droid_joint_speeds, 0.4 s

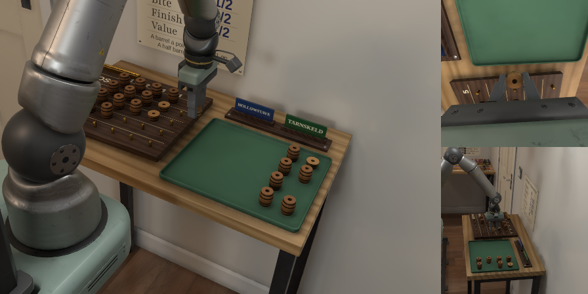R joints 16 24 14 119 -10 38 -88, 475 -29 954, 0 0 -100, -100 -4 0, 29. Torso joints 557. Base. Camera -352 -443 1526, 75 31 -59, 44 -89 9

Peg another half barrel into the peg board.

[-0.47, -0.10, 0.08, 0.20, -0.02, -0.09, 0.58, 1.00, 0.000, 0.000, 0.000, 0.000]
